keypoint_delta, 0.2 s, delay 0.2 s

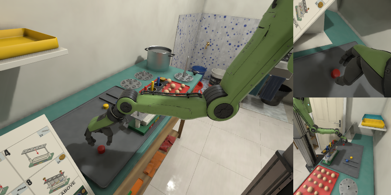R -143 487 409, 0 100 0, -100 0 4, 43, tips 14 17 125, 24 75 126, 7 75 126, -10 41 66. Base. Camera 545, 4 55 84, 100 -7 0

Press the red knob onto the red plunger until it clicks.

R500518500496499501505500501t500501500r500500500 B500500500
